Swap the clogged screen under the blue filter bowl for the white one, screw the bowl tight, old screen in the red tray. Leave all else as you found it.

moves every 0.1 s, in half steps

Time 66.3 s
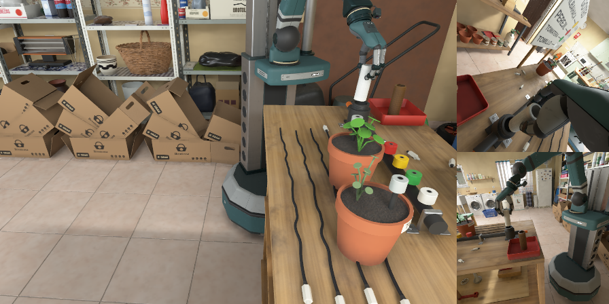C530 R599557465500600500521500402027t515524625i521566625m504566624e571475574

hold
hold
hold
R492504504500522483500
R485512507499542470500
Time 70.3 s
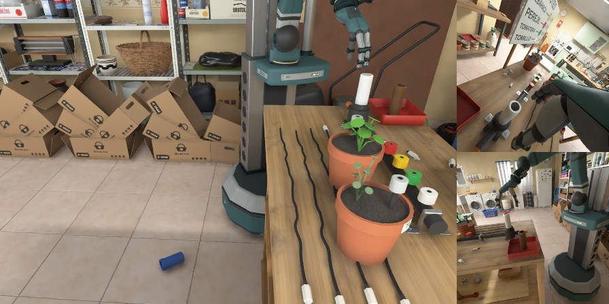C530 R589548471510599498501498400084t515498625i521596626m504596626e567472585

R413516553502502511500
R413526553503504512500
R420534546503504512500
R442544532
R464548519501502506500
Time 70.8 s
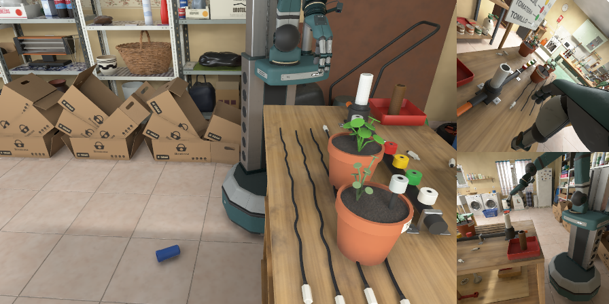C530 R569555484501600499498499400084t515498625i521596626m504596626e565471595

R481542509
R490528503502500501500
R497512500
hold
hold
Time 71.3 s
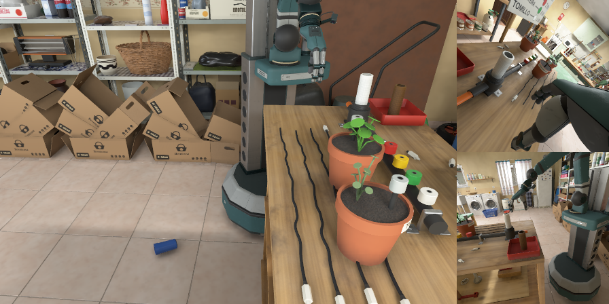C530 R566562485500600500498500400084t515498625i521596626m504596626e565471593

hold
hold
hold
hold
hold
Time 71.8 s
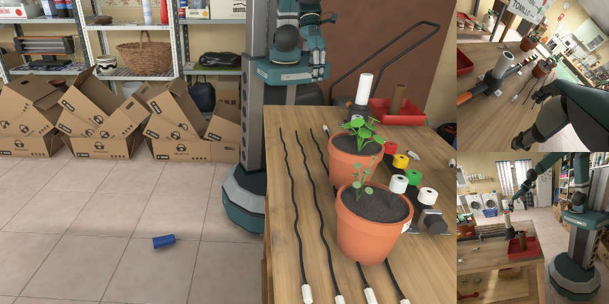C530 R566562485500600500498500400084t515498625i521596626m504596626e565471593

hold
hold
hold
hold
hold
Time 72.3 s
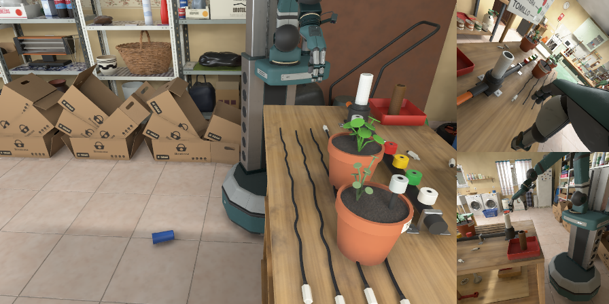C530 R566562485500600500498500400084t515498625i521596626m504596626e565471593

hold
hold
hold
hold
hold
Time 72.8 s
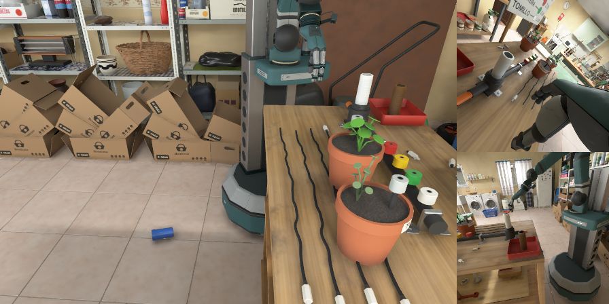C530 R566562485500600500498500400084t515498625i521596626m504596626e565471593

hold
hold
hold
hold
hold
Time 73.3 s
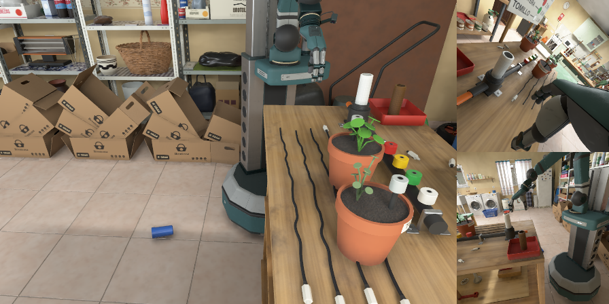C530 R566562485500600500498500400084t515498625i521596626m504596626e565471593

hold
hold
hold
hold
hold
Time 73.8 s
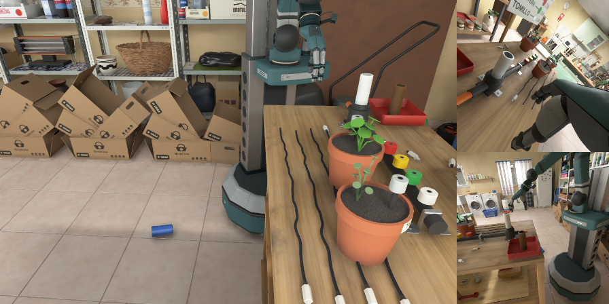C530 R566562485500600500498500400084t515498625i521596626m504596626e565471593

hold
hold
R472502502502500504500
R439502506506502509500
R410502509511502513500
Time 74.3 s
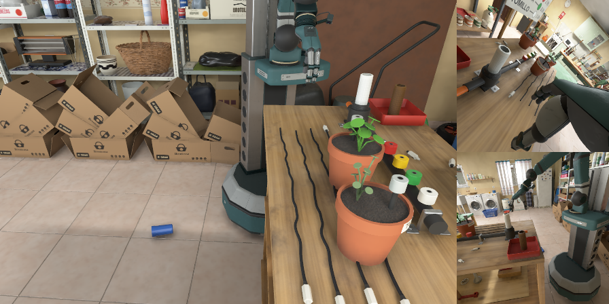C530 R560562485497600502497502400084t515498625i521596626m504596626e564471593

R389502514514500515500
R377504520515500516500
R374502528517500514500
R375500536518500513500
R377500544519500511500
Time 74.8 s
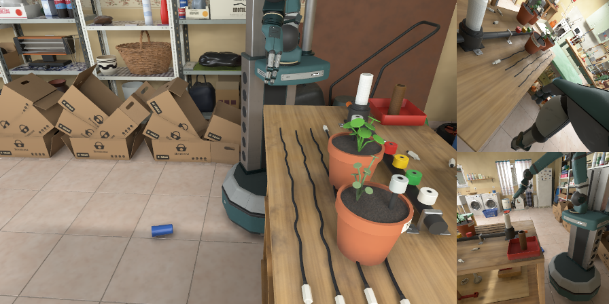C530 R530562492484597516496516401084t515498625i521596626m504596626e560471589

R378498550517500510500
R380498554516500509500
R384498562517498507500
R386498569518498506500
R391496576519498504500
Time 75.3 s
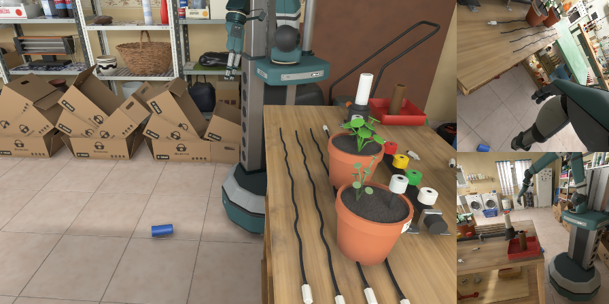C530 R503562505478593530495529405084t515498625i521596626m504596626e555472587

R394496582518498503500
R400494588517496500500
R406494593517496500500
R411494596516496499500
R415494601515498496500
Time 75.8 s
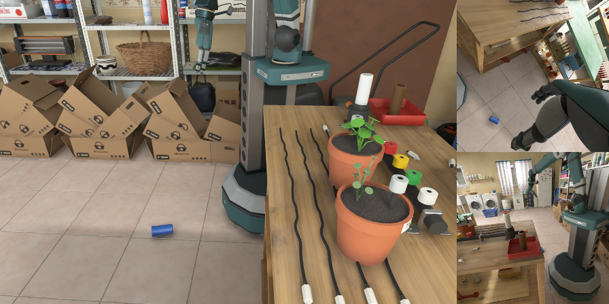C530 R477560527476587543497544410084t515498625i521596626m504596626e547473587

R421494606515498493500
R428494611515496493500
R434492615513496492500
R442492614510496493500
R455494600507496493500
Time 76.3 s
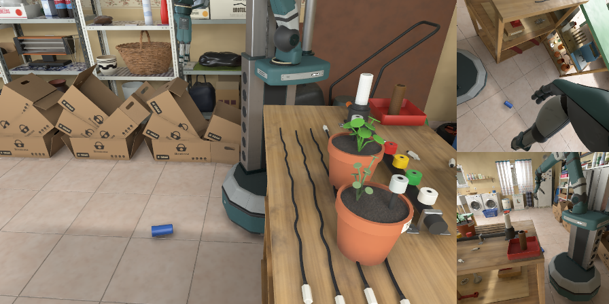C530 R457558558480582554503556417084t515498625i521596626m504596626e540475590

R467494580507496493500
R476496557
R485498538502498497500
R492498521
hold
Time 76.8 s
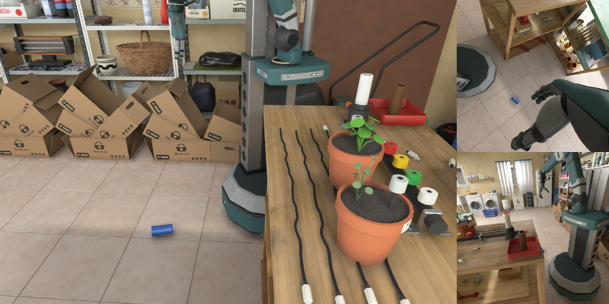C530 R452557572482580557508559419084t515498625i521596626m504596626e536476593

hold
hold
B500500503
B500500510
B500500521
R501500498 B500500533
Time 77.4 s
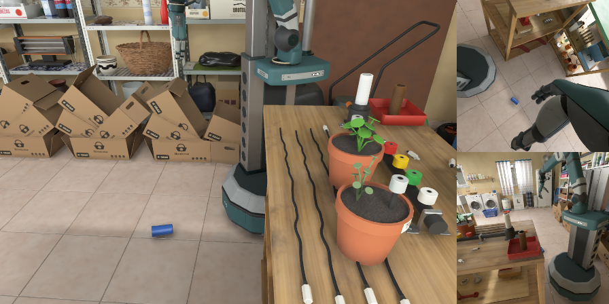C530 R452557570481580556509559419084t515498625i521596626m504596626e537476592

B500500544
B500500553
B500500561
R501500498 B500500568
B500500573
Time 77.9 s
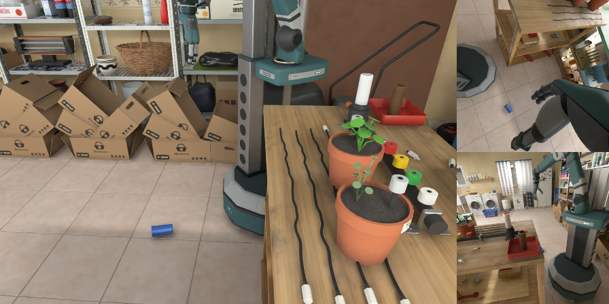C530 R463557550471580552524559423084t515498625i521596626m504596626e543476588

B500500576
B500500578
B500500579
B500500578
B500500574
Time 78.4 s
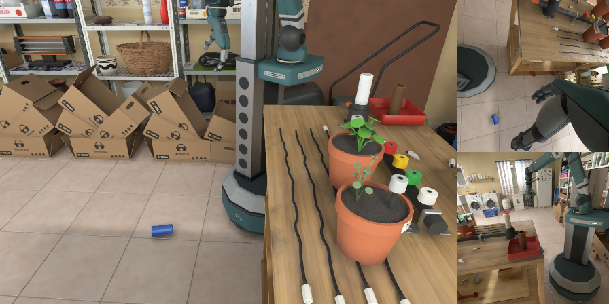C530 R487557525457580541546559433084t515498625i521596626m504596626e552476584

B500500569
B500500563
B500500555
B500500546
B500500536
